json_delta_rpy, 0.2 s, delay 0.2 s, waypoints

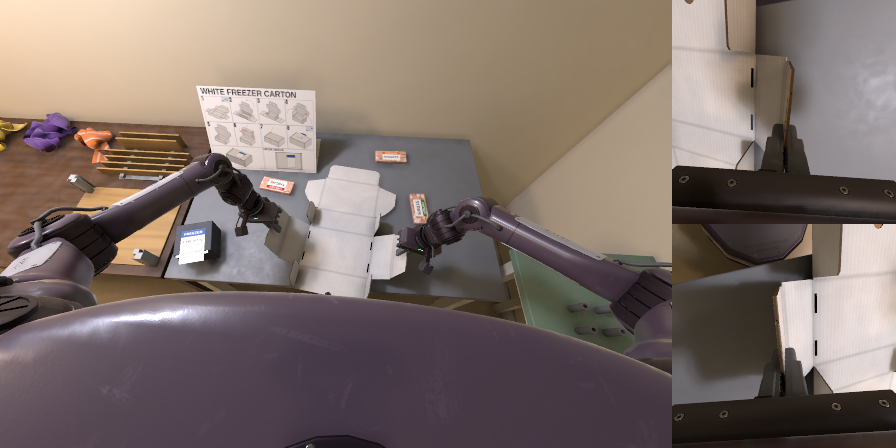R 407 -168 105, 3 30 -95, 10 95 30, 3. L 453 228 106, -4 -30 -95, 11 95 -30, 2. Base. Camera 117 5 836, 45 4 -89, 9 -100 0

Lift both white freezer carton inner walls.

{"right": {"position": {"x": 1.7, "y": -2.0, "z": -1.8}, "rotation": {"roll": 0.3, "pitch": -0.2, "yaw": 0.0}, "grip": 0.25}, "left": {"position": {"x": 2.0, "y": 1.9, "z": -1.7}, "rotation": {"roll": -0.1, "pitch": -0.3, "yaw": 0.2}, "grip": 0.24}, "base": {"forward": 0.6, "left": 0.0, "turn_left": 0.0}}
